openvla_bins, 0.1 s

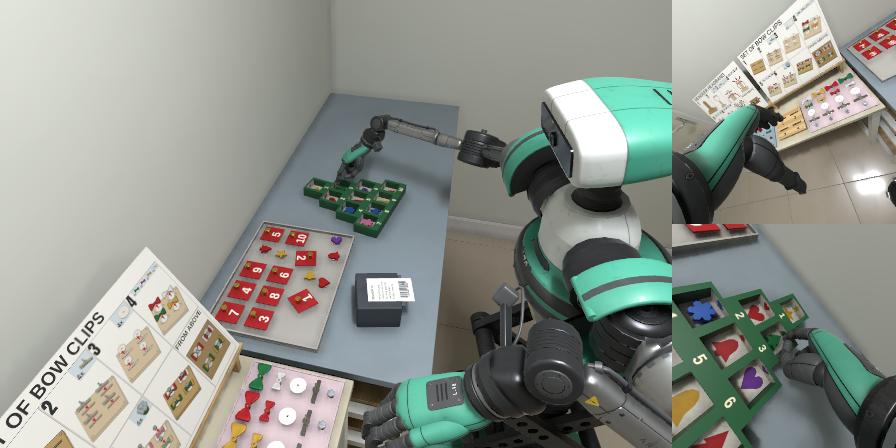R 69 -158 1565, 14 76 63, -99 8 12, 0, tips 32 78 95, 28 110 122, 5 40 64, -10 37 59, -22 38 55. L 105 262 569, 1 76 64, 100 5 -8, 96, tips 15 12 123, 21 -106 124, 4 -106 125, -13 -107 122, -28 -104 102. Base. Camera 928, 0 -77 -64

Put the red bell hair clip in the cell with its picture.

128 125 126 128 128 128 0 128 128 128 128 128 128 128 128 128 128 128 128 128 128 128 128 128 128 128 128 128 255 128 128 128 128 128 128 128 128 128 128 128 128 128 128 128 128 128 128
